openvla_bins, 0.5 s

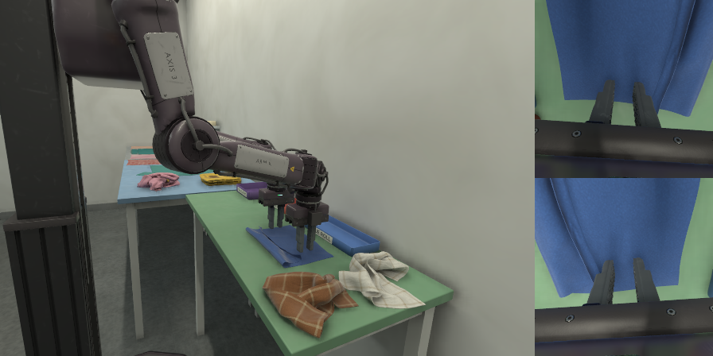R 104 189 760, -4 98 21, 90 -6 43, 21. L 27 154 914, -3 98 20, -90 6 -43, 21. Base. Camera 365, 3 -98 -21

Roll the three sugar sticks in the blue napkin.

161 118 139 128 128 128 50 162 118 140 128 128 128 48 128 128 128
